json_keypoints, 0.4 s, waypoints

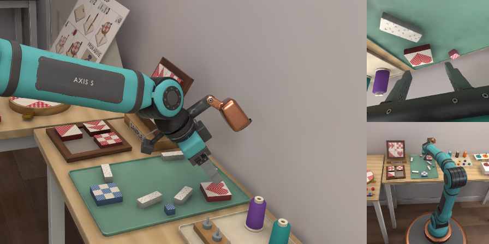R 575 264 64, 60 12 -79, -19 98 1, 69. Camera 366 -694 635, 13 90 -43, 99 -10 9
{"arm": {"points": [503.1, 249.7, 159.8, 583.1, 220.6, 64.3, 566.0, 307.9, 64.7]}}

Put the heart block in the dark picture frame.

{"arm": {"points": [517.2, 239.6, 147.0, 597.9, 209.2, 52.5, 581.9, 296.8, 52.6]}}
